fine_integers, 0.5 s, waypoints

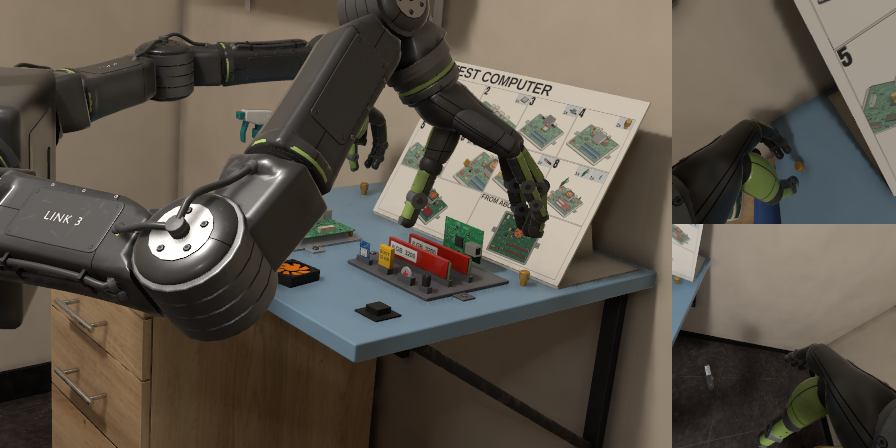R 539 -240 993, 0 0 -100, 100 0 0, 96, tips 15 -12 123, 21 106 124, 4 106 125, -13 107 122, -28 104 102. L 587 632 842, -1 -2 -100, -76 -64 2, 32, tips 15 -23 124, 24 -71 125, 6 -71 126, -10 -40 66, -21 -39 59. Base. Camera 271 -1140 1253, 15 95 -28, 99 -13 7
53884,-24038,99334,-22207,-22209,40,9600,1493,-1204,12306,2112,10564,12424,394,10632,12533,-1255,10668,12163,-2816,10435,10223,58695,63165,84169,28316,-13174,39,3236,1508,-2326,12428,2361,-7073,12539,620,-7050,12563,-994,-4032,6635,-2101,-3924,5940,0,0,0

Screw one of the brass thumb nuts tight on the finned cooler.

53864,-24039,99345,-22197,-22201,29,9600,1492,-1200,12307,2112,10562,12425,393,10631,12533,-1256,10666,12164,-2816,10434,10224,58919,63459,82442,28990,-11920,-53,3215,1518,-2331,12438,2371,-6990,12549,619,-7012,12514,-972,-4051,6602,-2066,-3927,5889,2,0,0
